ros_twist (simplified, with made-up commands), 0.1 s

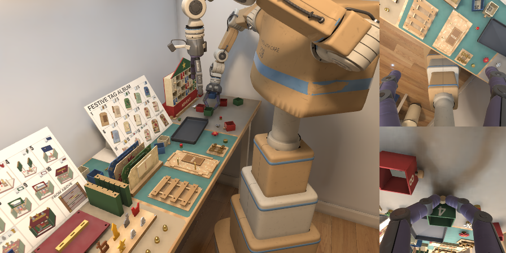R 195 -505 36, 26 33 -91, -89 45 -9, 6, tips 0 -11 146, 0 11 146. L 347 -12 380, 0 0 -100, 0 -100 0, 126, tips 0 75 146, 0 -74 147. Base. Camera 473 807 679, -10 -86 -49, -99 14 -5

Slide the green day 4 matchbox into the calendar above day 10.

right_twist: {linear: {x: 0.009, y: -0.021, z: 0.189}, angular: {x: 0.01, y: -0.01, z: -0.93}}
right_gripper: {position: 0.000}
right_thumb: {thumb_x: 0.000, thumb_y: 0.000, thumb_z: 0.000}
right_index: {index_x: 0.000, index_y: 0.010, index_z: 0.000}
left_twist: {linear: {x: 0.006, y: 0.003, z: -0.002}, angular: {x: 0.00, y: 0.00, z: 0.00}}
left_gripper: {position: 0.126}
left_thumb: {thumb_x: 0.000, thumb_y: 0.000, thumb_z: 0.000}
left_index: {index_x: 0.000, index_y: 0.000, index_z: 0.000}
cmd_vel: {linear: {x: 0.000, y: 0.000}, angular: {z: 0.00}}
